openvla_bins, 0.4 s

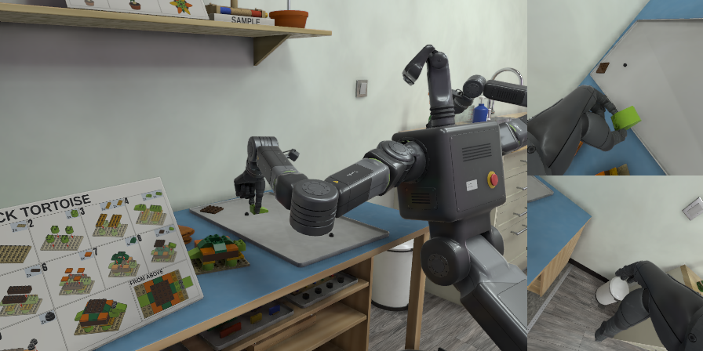R 677 -146 1703, 0 97 23, -58 -19 79, 96, tips 15 -12 123, 21 106 124, 4 106 125, -13 107 122, -28 104 102. L -28 94 1329, 0 97 24, 38 22 -90, 14, tips 17 -27 124, 17 -67 125, 7 -45 62, -10 -42 56, -22 -42 51. Base. Camera 1254, 0 -97 -23

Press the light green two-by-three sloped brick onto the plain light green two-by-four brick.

128 128 127 128 128 128 255 128 128 128 128 128 128 128 128 128 128 128 128 128 128 128 110 146 63 128 128 128 0 128 128 128 128 128 128 128 128 128 128 128 128 128 128 128 128 128 128
